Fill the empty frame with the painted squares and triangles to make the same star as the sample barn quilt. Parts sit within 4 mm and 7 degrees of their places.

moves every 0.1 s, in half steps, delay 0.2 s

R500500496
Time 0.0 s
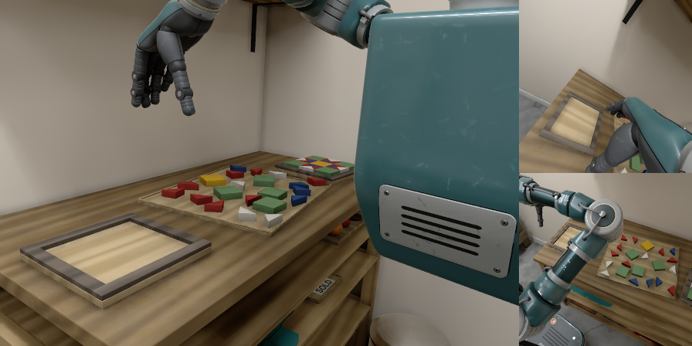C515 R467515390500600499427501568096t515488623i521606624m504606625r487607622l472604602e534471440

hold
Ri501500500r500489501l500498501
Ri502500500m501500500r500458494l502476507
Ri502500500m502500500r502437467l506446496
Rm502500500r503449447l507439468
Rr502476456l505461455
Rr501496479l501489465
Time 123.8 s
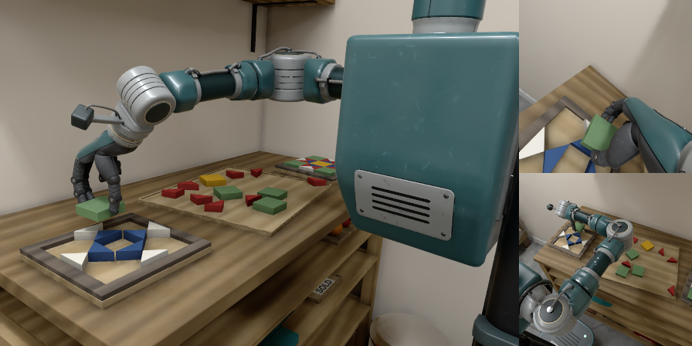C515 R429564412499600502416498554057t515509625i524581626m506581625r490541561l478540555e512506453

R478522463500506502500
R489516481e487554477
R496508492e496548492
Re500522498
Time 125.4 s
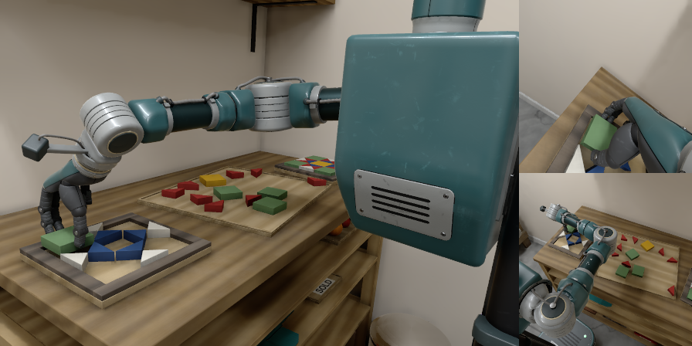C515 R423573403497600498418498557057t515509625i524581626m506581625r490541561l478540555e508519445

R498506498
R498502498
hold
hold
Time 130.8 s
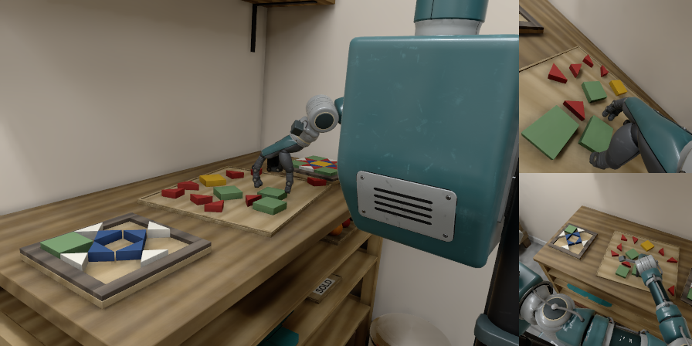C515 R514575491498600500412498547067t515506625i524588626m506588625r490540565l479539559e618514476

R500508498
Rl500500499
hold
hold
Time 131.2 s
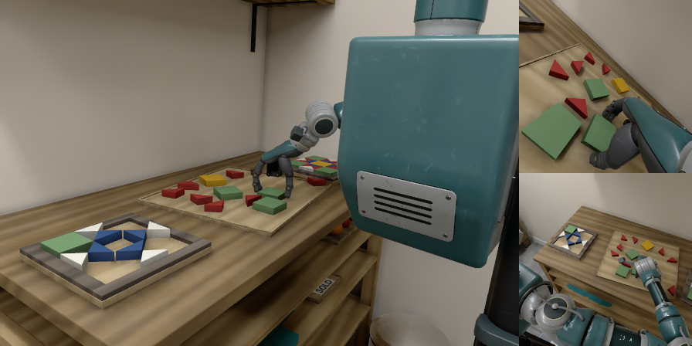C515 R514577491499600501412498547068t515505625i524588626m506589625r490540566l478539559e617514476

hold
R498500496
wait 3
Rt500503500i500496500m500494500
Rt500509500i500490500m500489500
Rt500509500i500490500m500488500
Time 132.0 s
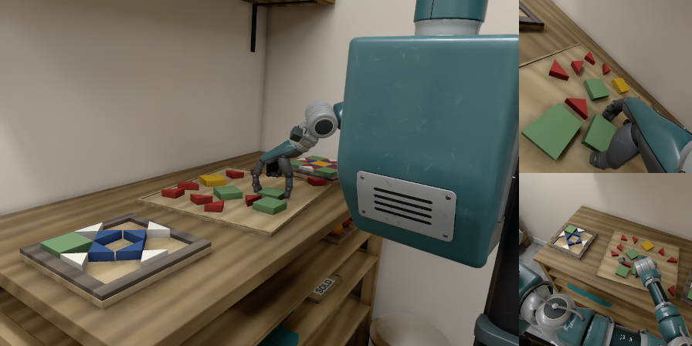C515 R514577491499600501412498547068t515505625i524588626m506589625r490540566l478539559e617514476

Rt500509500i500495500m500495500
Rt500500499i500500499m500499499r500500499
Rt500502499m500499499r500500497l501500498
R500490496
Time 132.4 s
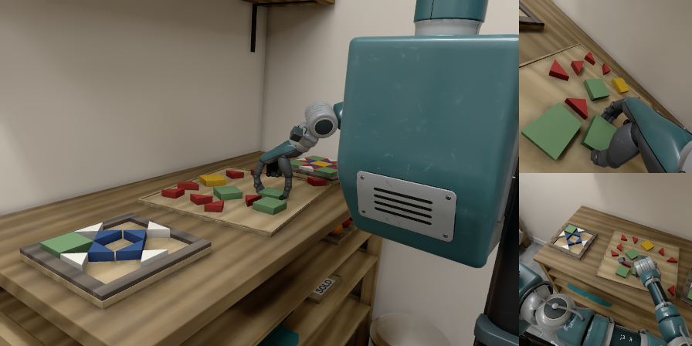C515 R514577491499600501412498547056t515509625i524581626m506580626r490540566l478539559e617514476

R500478496t500505500i499498500m500497500r500500497l501500497
R496464492i499497500r500500497
R491456484t500505500m500496500l500501498e498488502
R478456463r500501498e482486509
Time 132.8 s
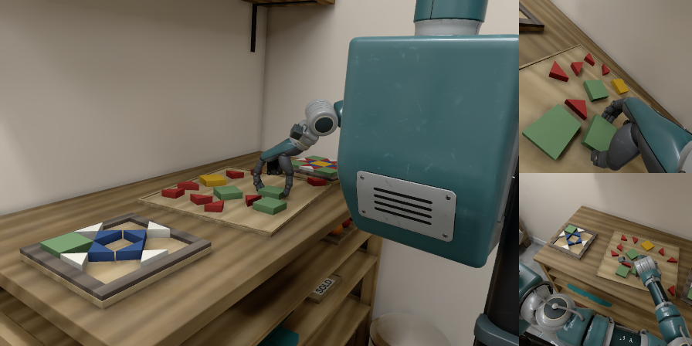C515 R514575491498600501412498547057t515509624i524581625m507581625r490540564l479539557e618514476

R463462436500502500500
R450468413500504500500
R439472397502504500500
R434478390502504500500
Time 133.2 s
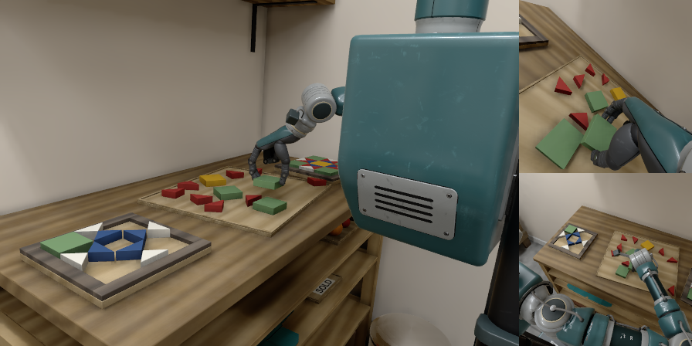C515 R508566481498600500412498548056t515509624i523581625m506580626r490541561l479540555e610512480

R434482386500504500500e385496526
R436486387498504500500
R436490387500504500500
R434496386500506500500
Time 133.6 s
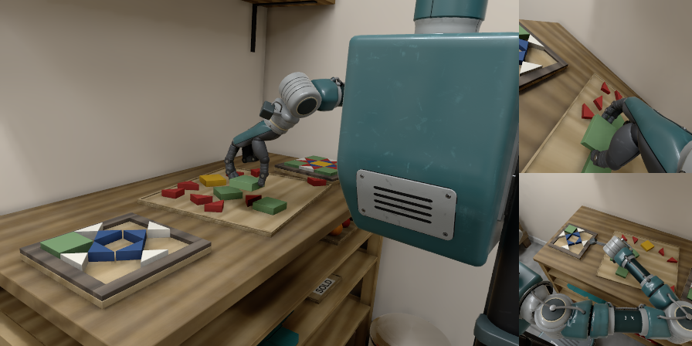C515 R494562458499600501414498551056t515509624i523581625m506580626r490541561l479540555e584512485

R434500386e347502474
R434506384500504500500e352500462
R436510387500504500500
R443518397500504500500
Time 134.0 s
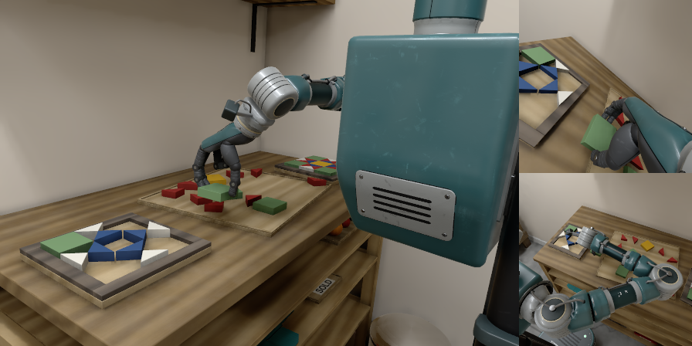C515 R479561434499600501416498554056t515509624i523581625m506580626r490541561l479540555e551513481

R452524413
R465526438500502502500
R480526461
R491520480
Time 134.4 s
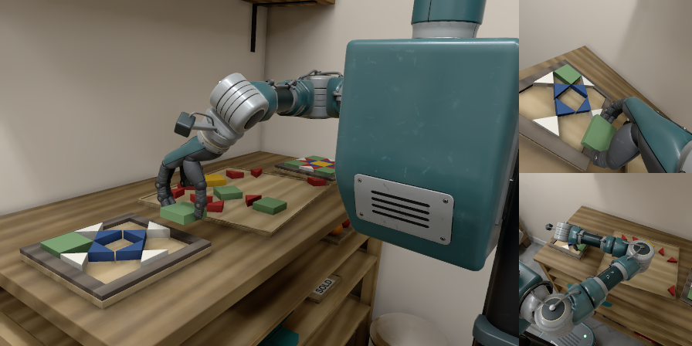C515 R468565415499600502417498556056t515509624i523581625m506580626r490541561l479540555e532516471

R496510492
hold
hold
R500504498502500496500
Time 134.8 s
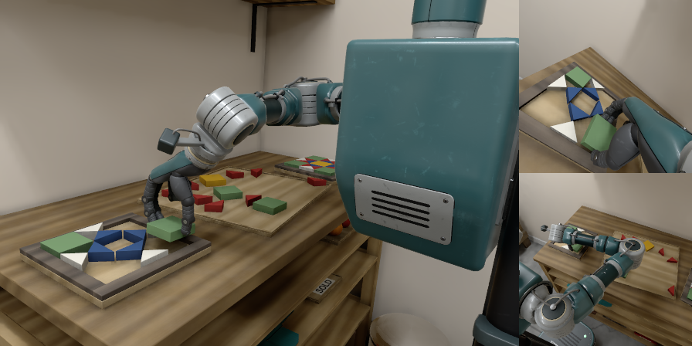C515 R465569410499600502418498557056t515509624i523581625m506580626r490541561l479540555e527519467

R498512496506498494500
R498514496
R498514498
R498512498
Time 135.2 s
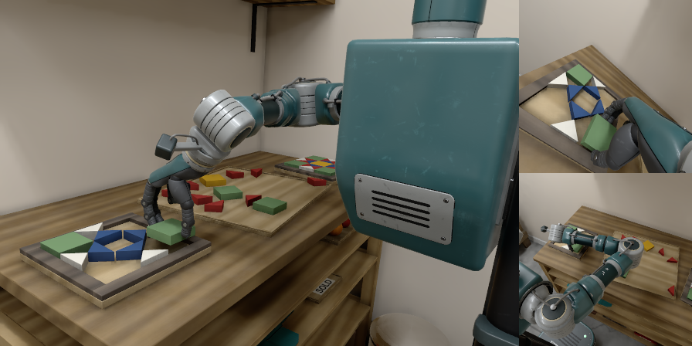C515 R465571410501600504417498556056t515509624i523581625m506580626r490541561l479540555e526519466

R496510496
R496510496
R498512498
R502510498
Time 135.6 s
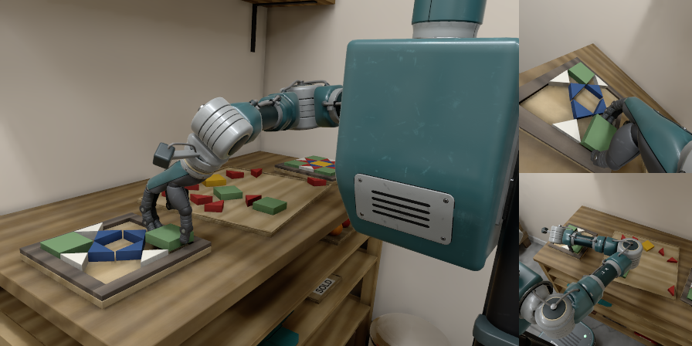C515 R464574410501600504417498556056t515509624i523581625m506580626r490541561l479540555e526521466

R506506498
hold
hold
hold
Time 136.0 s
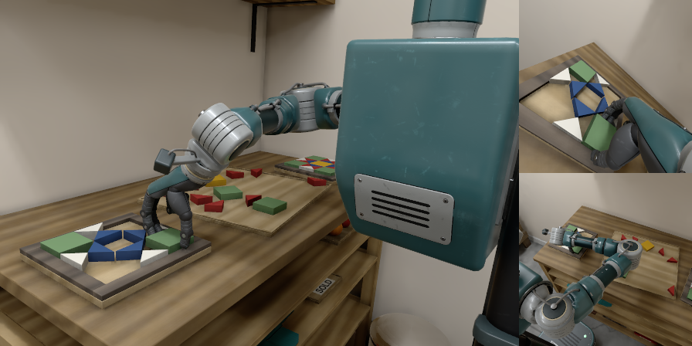C515 R465575410501600504417498556057t515509624i524581625m507581626r490541561l479540555e526522466

Rt499502500i500499500m500498499
Rt500499500i500499500m500499500
Ri500501500m500501500
Rt500498500i500502500m500502500
Rt500498500i500503500m500502500
Rt500497500i500503500m500503500
Rt500496500i500505500m500506500r500500502l500500502
Rt500498500
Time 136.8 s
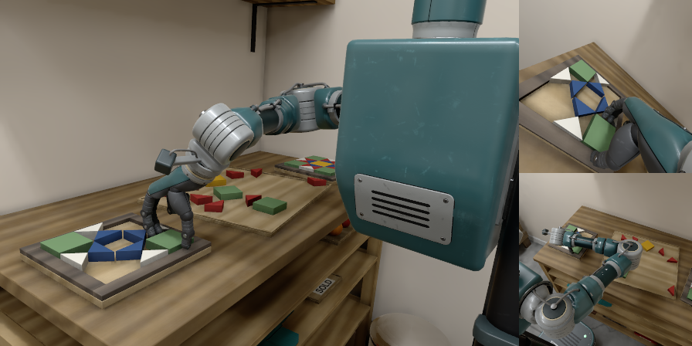C515 R465575410501600504417498556061t515507624i524584625m507583626r490541561l479540555e526522466

hold
Rr500500502l500500502
R500490498
R500470498r500500502
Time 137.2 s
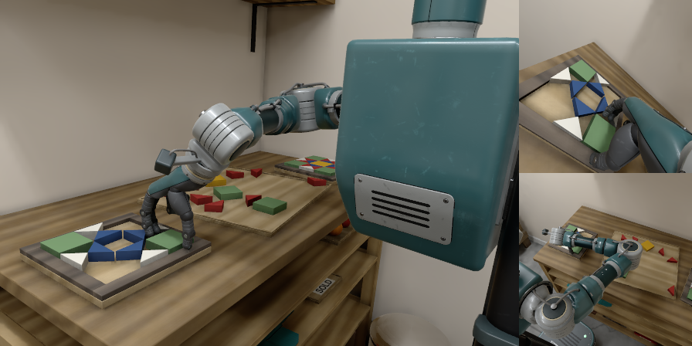C515 R465575410501600504417498556068t515505624i524588625m507588626r490541563l478540557e526522466

R502456504500502500500
R505452514500504500500r500499501l500499501e509470511
R512456539500508500500r500499501e529468526
R518464569500514500500
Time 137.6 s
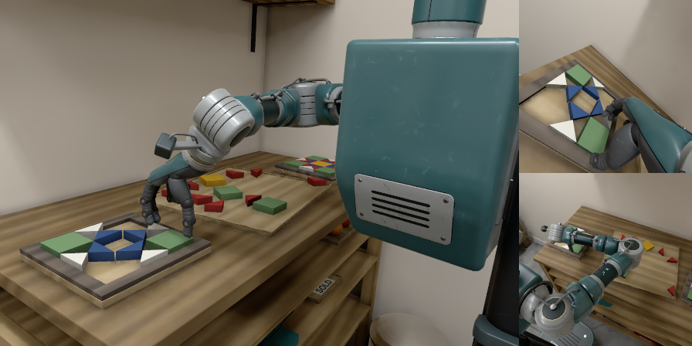C515 R465569411501600504418499557068t515505624i524588625m507588626r490541565l478540559e526519466

R525474597500520500500
R530482618498524502500l501500500
R532488626498526502500e598494547
R533494628500526500500e596492539
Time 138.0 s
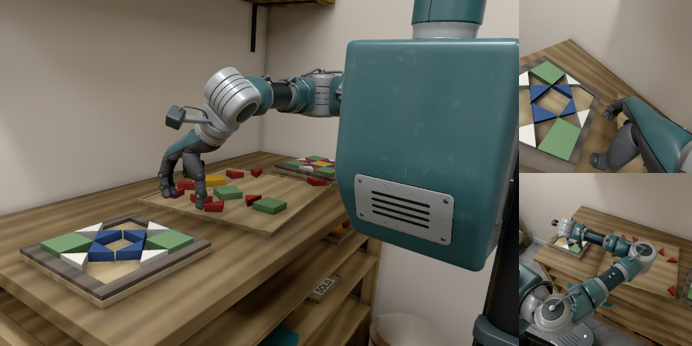C515 R470561432501600503427498568068t515505624i524588625m507588626r490540566l478539559e542514477

R532498626500526500500e593496531
R532506626500524500500e591500525
R532512626500524502500e581502516
R532520626500526502500
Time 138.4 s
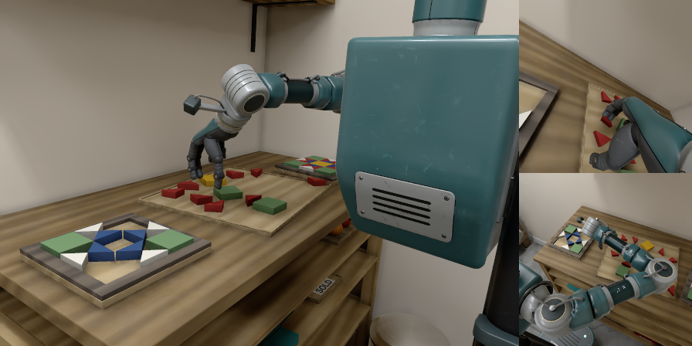C515 R477561457501600502439499579068t515505624i524588625m507588626r490540566l479539559e557513482

R530526614502524502500
R525534591502518500500
R517534561500512500500
R508532536500508502500
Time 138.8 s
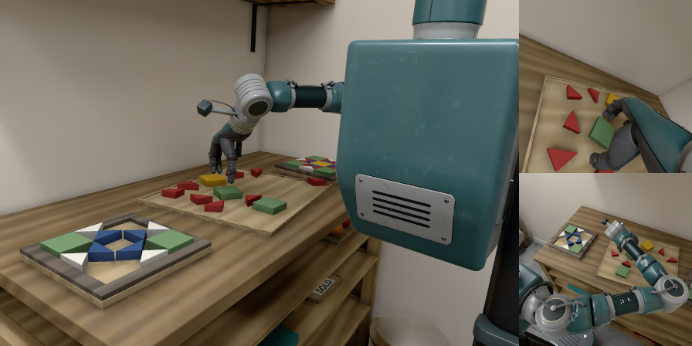C515 R484567485500600501455499589068t515505624i524588625m507589626r490540566l479539559e575516485

R503522516502504500500
R502510504502502500500
hold
hold
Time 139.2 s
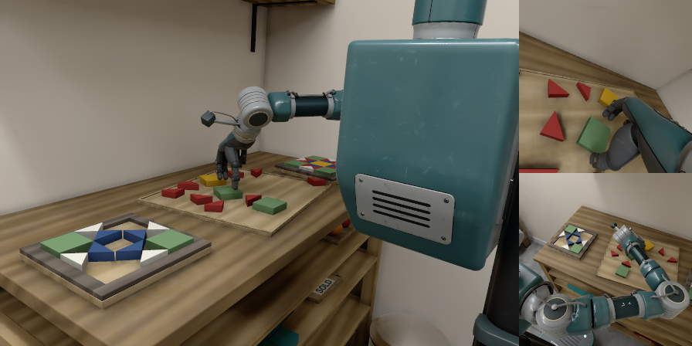C515 R485572491500600501459499591068t515505624i524588625m507589626r490540566l479539559e577518485

hold
R500506496i500501500
R498514496
R498518496
R500518496e500500500
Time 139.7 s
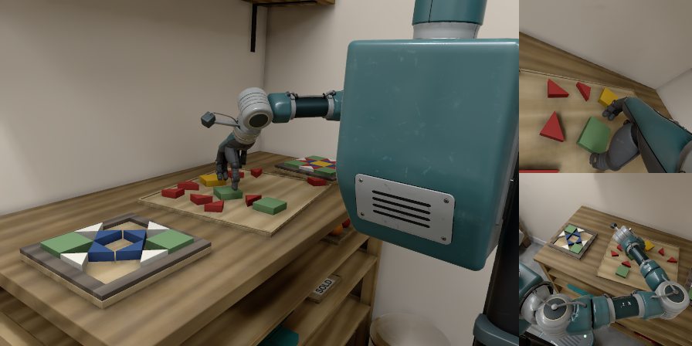C515 R485572490499600502459498591069t515505624i524588625m507589626r490540566l479539559e577519485

R500516496
R500510498
hold
hold
